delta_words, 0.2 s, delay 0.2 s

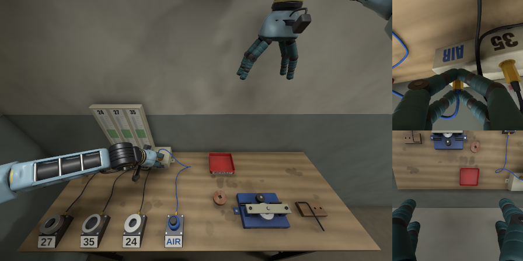R 199 122 397, 0 100 0, -100 0 -1, 112, tips 19 -66 131, 19 66 131, -19 66 131, -19 -66 131. L -181 495 375, 19 80 57, -94 -2 34, 0, tips 19 5 130, 19 -5 130, -19 -8 131, -19 9 131. Base. Camera 579, 0 66 76, 100 0 0

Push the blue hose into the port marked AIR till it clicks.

R left 1 away 1 tipaway 0 L left 1 down 9 away 1 tipnear 1t500478486i500534474m500536473r500463473 B500500500
